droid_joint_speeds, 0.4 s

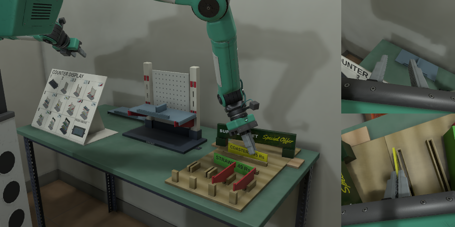R joints 31 75 -90 71 59 -50 -38, 274 -763 36, -25 -43 -87, -87 49 1, 3. L joints 62 24 -101 127 -2 -103 -81, 495 37 335, 86 1 -51, 0 -100 -1, 42. Torso joints 832. Base. Camera -771 -791 478, 91 28 -29, 29 -96 -2

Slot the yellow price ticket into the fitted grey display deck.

[0.06, 0.22, 0.04, 0.44, -0.14, -0.18, 0.16, 1.00, 0.00, 0.00, 0.00, 0.00, 0.00, 0.00, 0.00, 0.61, 0.000, 0.000, 0.000, 0.000]
